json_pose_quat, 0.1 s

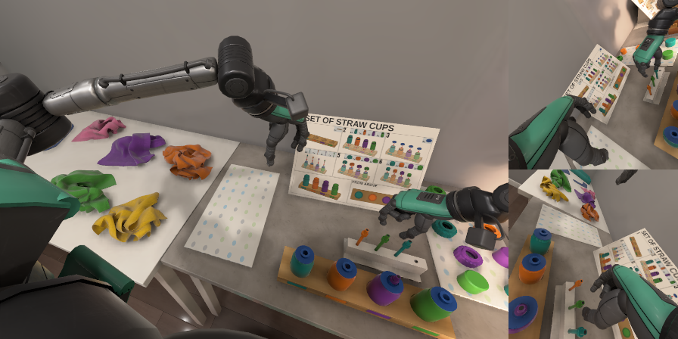R 478 -136 161, 0 0 -100, 38 93 0, 18, tips 15 24 125, 15 70 126, 7 43 74, -10 40 66, -21 39 60. L 430 148 326, 1 -1 -100, -92 39 -1, 68, tips 15 -5 125, 24 -88 125, 6 -88 125, -10 -40 66, -21 -39 60. Base. Head 28 42. Camera 81 39 613, 64 34 -69, 46 -89 -1
{"right": {"position": [0.478, -0.136, 0.161], "rotation": [0.003, -0.193, -0.981, -0.002], "gripper": 0.018, "thumb": [0.015, 0.024, 0.125], "index": [0.015, 0.070, 0.126], "middle": [0.007, 0.043, 0.074], "ring": [-0.010, 0.040, 0.066], "little": [-0.021, 0.039, 0.060]}, "left": {"position": [0.430, 0.148, 0.326], "rotation": [0.001, -0.554, 0.832, -0.005], "gripper": 0.068, "thumb": [0.015, -0.005, 0.125], "index": [0.024, -0.088, 0.125], "middle": [0.006, -0.088, 0.125], "ring": [-0.010, -0.040, 0.066], "little": [-0.021, -0.039, 0.060]}, "base": [0.000, 0.000, 0.000], "head": [0.483, 0.742]}

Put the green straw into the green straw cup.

{"right": {"position": [0.479, -0.137, 0.152], "gripper": 0.012, "thumb": [0.015, 0.030, 0.123], "index": [0.015, 0.065, 0.124]}, "left": {"index": [0.024, -0.089, 0.126]}}
